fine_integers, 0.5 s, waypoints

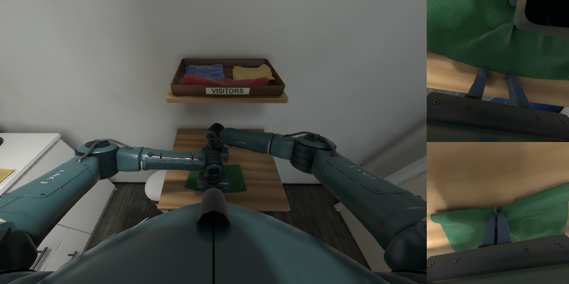R 461 -6 17, -12 0 -99, -1 -100 0, 2. L 347 1 14, -6 0 -100, -5 -100 0, 38. Base. Head 0 48. Camera 108 0 595, 67 0 -74, 0 -100 0
46116,-607,1692,-31324,92,1939,218,34653,56,1423,31358,-800,-863,3778,0,0,0,11,8375

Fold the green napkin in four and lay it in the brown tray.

46112,-644,1659,-31331,137,1853,305,34814,64,1502,31352,-1211,-864,3876,-17,-15,-1,34,8361
